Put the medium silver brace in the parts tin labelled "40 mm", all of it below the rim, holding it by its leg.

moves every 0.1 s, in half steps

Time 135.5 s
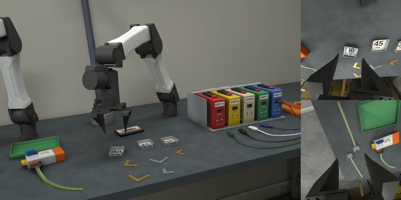C515 R366570459499600500594501535075 L470588487502599487600498500074

L539426556500500498500
L531458542
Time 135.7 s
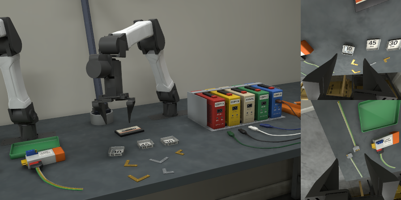C515 R366570459499600500594501535075 L472583490502599487600498500075

hold
hold
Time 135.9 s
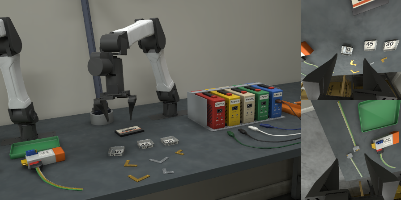C515 R366570459499600500594501535075 L472582492503599488600497500075

L513492508500502498500
hold
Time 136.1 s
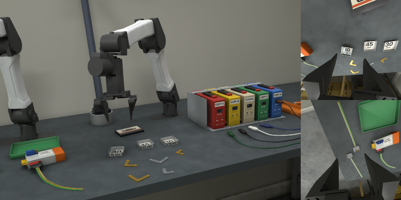C515 R366570459499600500594501535075 L473582492503599488600497500075

hold
L511490506
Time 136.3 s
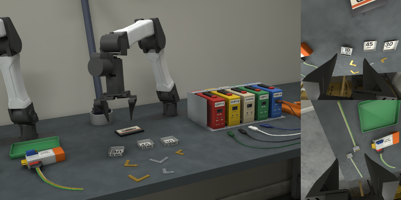C515 R366570459499600500594501535075 L473582492503599488600497499075

hold
hold
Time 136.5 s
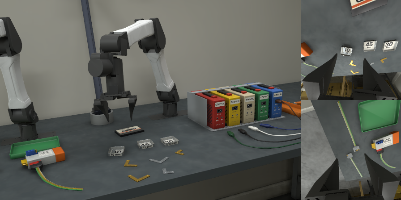C515 R366570459499600500594501535075 L473582492503599489600497499075

hold
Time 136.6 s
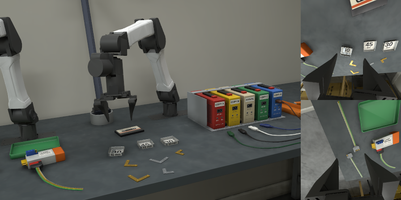C515 R366570459499600500594501535075 L473582492503599489600497499075

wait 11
L509490504498500500500
hold
hold
hold
L509488504
done
